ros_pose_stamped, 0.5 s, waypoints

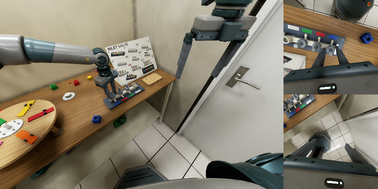R 391 -269 315, 0 0 -100, -12 -99 0, 128. L 601 103 56, 0 0 -100, -79 62 0, 43. Base. Camera 134 -15 513, 68 -12 -72, -18 -98 0
right_pose: {position: {x: 0.3913, y: -0.2685, z: 0.3151}, orientation: {x: 0.998, y: -0.060, z: 0.001, w: 0.001}}
right_gripper: {position: 0.1280}
left_pose: {position: {x: 0.6008, y: 0.1028, z: 0.0555}, orientation: {x: 0.437, y: -0.899, z: -0.001, w: 0.000}}
left_gripper: {position: 0.0426}
base: {forward: 0.0000, left: 0.0000, turn_left: 0.000}

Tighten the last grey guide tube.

right_pose: {position: {x: 0.3913, y: -0.2686, z: 0.3151}, orientation: {x: 0.998, y: -0.060, z: 0.001, w: 0.001}}
left_pose: {position: {x: 0.6005, y: 0.1027, z: 0.0556}, orientation: {x: 0.385, y: -0.923, z: 0.000, w: -0.003}}
left_gripper: {position: 0.0002}
base: {forward: 0.0000, left: -0.0001, turn_left: 0.000}
